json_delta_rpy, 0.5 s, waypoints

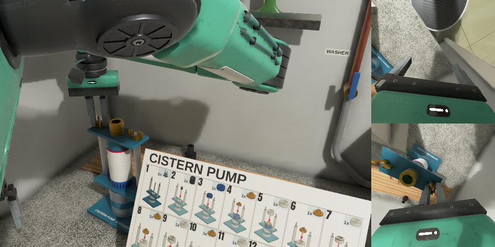R 514 -250 1053, -1 1 -100, 26 97 0, 16. L 347 3 942, 0 0 -100, 0 100 0, 110. Base. Camera -203 -198 1402, 83 -32 -46, -36 -93 0

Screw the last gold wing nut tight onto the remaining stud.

{"right": {"position": {"x": -0.3, "y": -0.4, "z": -1.1}, "rotation": {"roll": 0.1, "pitch": 0.2, "yaw": -13.3}, "grip": 0.00}, "left": {"position": {"x": 0.0, "y": 0.0, "z": -0.1}}, "base": {"forward": 0.0, "left": 0.1, "turn_left": 0.0}}
